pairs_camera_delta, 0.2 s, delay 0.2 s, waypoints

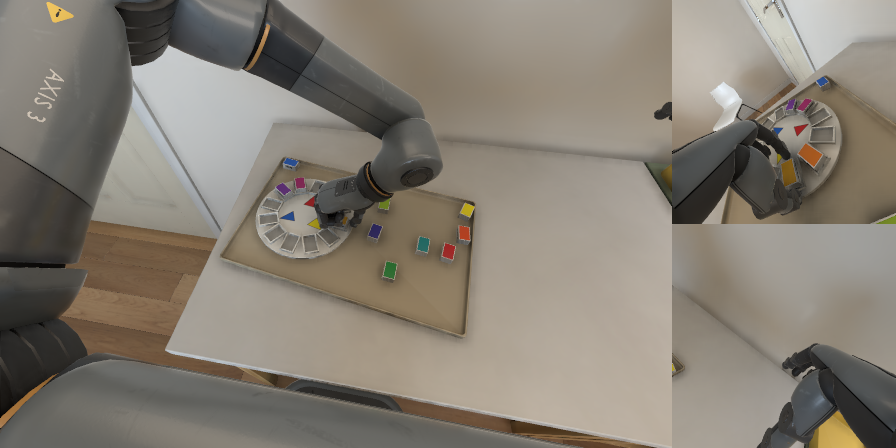R 490 -119 389, 0 57 82, 17 -81 57, 96, tips 17 -13 122, 29 106 123, 6 107 125, -18 107 121. L 6 -8 572, 1 57 82, 99 11 -9, 26, tips 17 -17 123, 26 -76 125, 6 -44 71, -13 -41 64. Camera 1276, 0 -57 -82

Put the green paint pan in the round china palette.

R: position x=+0 y=+0 z=+0 | L: position x=+22 y=+7 z=-36 grip=-7 thumb thumb_x=+0 thumb_y=-4 thumb_z=+0 index index_x=+0 index_y=+5 index_z=+0 middle middle_x=+0 middle_y=+0 middle_z=+3 ring ring_x=+0 ring_y=+1 ring_z=+3
